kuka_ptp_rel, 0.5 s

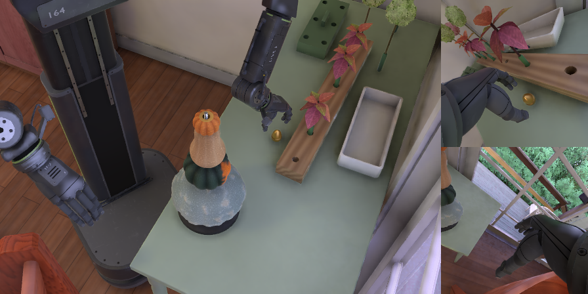R joints 97 69 -123 135 -142 47 -116, 416 -193 376, 0 1 -100, 92 40 0, 81, tips 13 -10 103, 18 89 104, 3 89 105, -11 91 102, -24 88 86. L joints 41 54 -108 91 27 -72 163, 307 387 80, 1 -3 -100, -4 -100 3, 55, tips 12 -6 105, 19 -73 105, 5 -73 105, -9 -34 55, -18 -33 50. Torso joints 919. Base. Camera 934 -221 1179, -48 32 -82, 55 83 0

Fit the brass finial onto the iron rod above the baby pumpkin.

R: PTP_REL {A1 -0.25, A2 0.76, A3 -0.06, A4 0.18, A5 -0.34, A6 -0.11, A7 -0.03}
L: PTP_REL {A1 -0.24, A2 -0.86, A3 0.49, A4 -1.97, A5 0.94, A6 -0.17, A7 -0.44}
L: GRIP(54.7)
